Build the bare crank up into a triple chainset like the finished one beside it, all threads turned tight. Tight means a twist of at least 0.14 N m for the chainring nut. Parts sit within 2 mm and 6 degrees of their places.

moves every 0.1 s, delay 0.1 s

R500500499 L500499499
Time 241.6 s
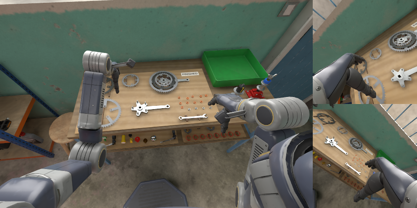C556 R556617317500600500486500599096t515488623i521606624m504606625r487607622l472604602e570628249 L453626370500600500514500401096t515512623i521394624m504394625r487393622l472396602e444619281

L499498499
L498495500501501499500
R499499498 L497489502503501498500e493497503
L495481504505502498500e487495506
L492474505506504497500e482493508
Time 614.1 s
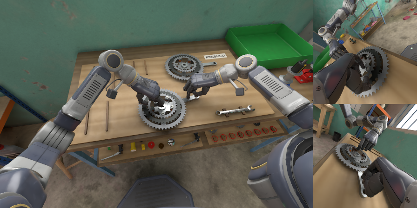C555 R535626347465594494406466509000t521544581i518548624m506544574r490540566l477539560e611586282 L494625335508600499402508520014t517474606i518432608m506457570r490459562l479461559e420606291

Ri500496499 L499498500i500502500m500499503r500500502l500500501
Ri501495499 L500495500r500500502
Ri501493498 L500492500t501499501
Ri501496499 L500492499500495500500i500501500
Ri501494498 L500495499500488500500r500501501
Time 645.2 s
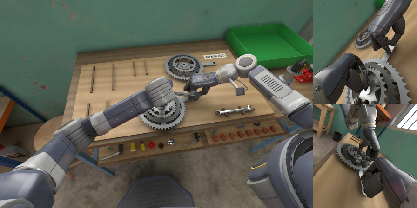C555 R535626346466594494406467509000t521543581i518542622m506544574r490540566l477539560e611586282 L509625344500600507485507401003t518466605i518439606m507456574r490460566l478461559e435606295

Ri496510502 L500502500t501489495i502510495r500500497l501500497
Ri495511503 L500503500t500492497i501508496m500500497r500500497
Lt500496499i500505498m500500497r500500497l501499498
Ri495512503 Lt500498500i500503499m500500497l501499498
Ri495512503 Lt501500501i500502500m500500497r500500497l500500498
Ri495513503 Li500501500m500500497r500499497l500500498
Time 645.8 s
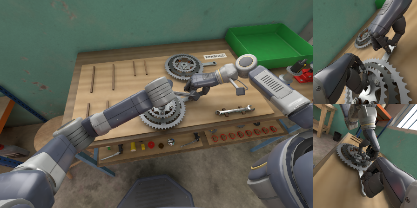C555 R535626347466594494406467509000t521543581i518543623m506544574r490540566l477539560e611586283 L510625344501600507485507401001t517464605i518440606m507456568r490460561l479460554e435606295

Lt501496498i501505498r500499499l500499499
Ri494514503 Lt502485492i503514492m500500499r500498500l500499500
Ri494515504 Lt502484491i503515491
L499501499t502483491i503517491r500499500
Lt502482490i503517490
Ri494515504 Li503518489
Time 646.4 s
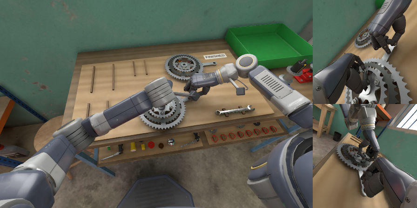C555 R535626347466594494406467509000t521544581i518543623m506544574r490540566l477539560e611586283 L509625344500600507485507401001t518464605i520440607m507456566r490458559l478459554e435607295

L500501499500507500500t502482489e493499500
L500501499500523500500t502481488i503519488r500500499l500500499
Ri494516504 L499501500499536500500
L499501500499541500500t502480487i504520487e471494495
Ri493517504 L499501500500543499500
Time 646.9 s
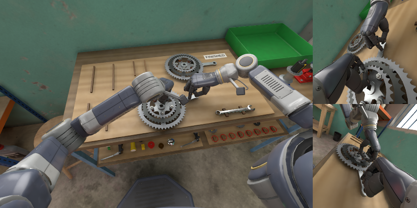C555 R536626346466594494406467509000t521544581i518544623m506544574r490540566l477539560e611586283 L510625344503600506450506414001t518464605i518440607m507456566r490458558l478459553e428606293

Ri493518504 L499501500500543499500t503479486i505521486m500499499
Ri493519504 L499501500500536499500
Ri493520504 L500501500501519499500t502479485i505522484r499499499
Ri493521504
L500501499500501500500t501477484i505523484
